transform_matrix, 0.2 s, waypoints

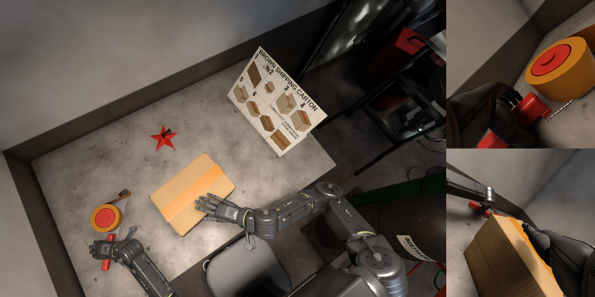R 406 32 959, 22 17 -96, 76 58 28, 25, tips 46 87 63, 22 121 81, 4 129 86, -15 122 82, -34 103 71. L 538 450 780, 11 20 -97, -58 -78 -23, 59, tips 10 -5 104, 18 -77 105, 3 -76 104, -10 -74 101, -23 -77 91. Base. Camera 375 111 1821, 25 -25 -94, -53 -85 8
right matrix: -0.606 0.765 0.219 0.406 0.795 0.582 0.168 0.032 0.001 0.276 -0.961 0.959; gripper: 0.025; thumb: 0.046 0.087 0.063; index: 0.022 0.121 0.081; middle: 0.004 0.129 0.086; ring: -0.015 0.122 0.082; little: -0.034 0.103 0.071
left matrix: 0.810 -0.577 0.109 0.538 -0.586 -0.785 0.200 0.450 -0.030 -0.226 -0.974 0.780; gripper: 0.059; thumb: 0.010 -0.005 0.104; index: 0.018 -0.077 0.105; middle: 0.003 -0.076 0.104; ring: -0.010 -0.074 0.101; little: -0.023 -0.077 0.091
base: 0.000 0.000 0.000

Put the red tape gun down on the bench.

right matrix: -0.606 0.765 0.220 0.406 0.795 0.582 0.168 0.032 0.001 0.277 -0.961 0.959; thumb: 0.046 0.088 0.063; index: 0.022 0.122 0.080; little: -0.033 0.103 0.072
left matrix: 0.810 -0.577 0.109 0.538 -0.586 -0.785 0.199 0.450 -0.029 -0.225 -0.974 0.780; thumb: 0.014 -0.002 0.104; index: 0.018 -0.074 0.105; middle: 0.003 -0.075 0.104; ring: -0.010 -0.075 0.102
